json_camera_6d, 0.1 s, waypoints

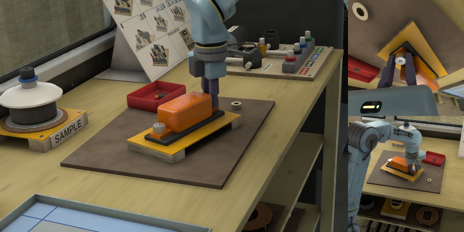R 79 -33 1142, 6 92 38, 37 34 -87, 23. Camera 1331, -6 -92 -38
{"arm": {"position": [0.079, -0.033, 1.142], "rotation": [0.928, -0.189, 0.320, 0.367, 0.335, -0.868], "gripper": 0.023}}

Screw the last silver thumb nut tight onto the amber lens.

{"arm": {"position": [0.079, -0.031, 1.143], "rotation": [0.931, -0.186, 0.313, 0.359, 0.336, -0.871], "gripper": 0.026}}
